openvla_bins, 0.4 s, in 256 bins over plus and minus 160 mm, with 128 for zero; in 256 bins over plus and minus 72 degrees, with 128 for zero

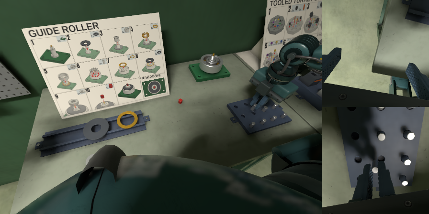R 340 -11 534, 0 62 78, 47 69 -55, 11. L -416 137 300, 0 62 78, 96 -23 18, 110. Base. Head -17 52. Camera 466, 0 -62 -78

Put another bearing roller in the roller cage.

95 71 146 128 128 128 18 128 128 128 128 128 128 255 128 128 128 128 128
